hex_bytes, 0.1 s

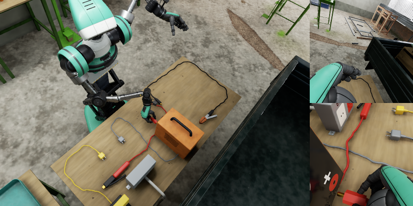R 119 1365 693, 60 79 -12, -64 39 -66, 8, tips 16 30 124, 16 61 125, 7 45 62, -10 43 55, -22 42 51. L 237 856 1046, 50 55 -66, -74 -12 -66, 96, tips 15 12 123, 21 -106 124, 4 -106 125, -13 -107 122, -28 -104 102. Base. Camera 2281, 8 85 52, 100 -10 0

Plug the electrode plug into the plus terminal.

8218277FC800800800FFF800800800800800800800800800800800800800800800800800800800800800000800800800800800800800800800800800800800800800800800800
